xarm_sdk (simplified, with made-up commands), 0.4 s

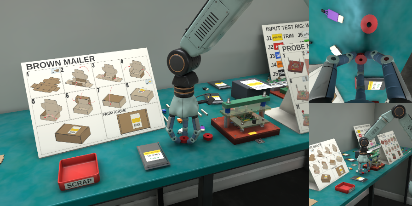R 380 226 15, 0 0 -100, -87 49 0, 23, tips 0 -19 146, 17 10 147, -17 10 146. Base. Camera -232 486 424, 89 -24 -39, -28 -96 -5
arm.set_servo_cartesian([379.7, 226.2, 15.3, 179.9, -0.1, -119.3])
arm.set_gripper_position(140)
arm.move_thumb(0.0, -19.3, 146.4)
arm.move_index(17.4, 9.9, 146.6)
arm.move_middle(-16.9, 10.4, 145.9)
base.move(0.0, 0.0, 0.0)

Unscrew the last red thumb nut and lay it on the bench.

arm.set_servo_cartesian([379.7, 226.2, 18.2, 179.9, -0.1, -119.2])
arm.set_gripper_position(155)
arm.move_thumb(0.0, -21.5, 146.5)
arm.move_index(19.5, 10.6, 146.7)
arm.move_middle(-19.2, 11.5, 146.0)
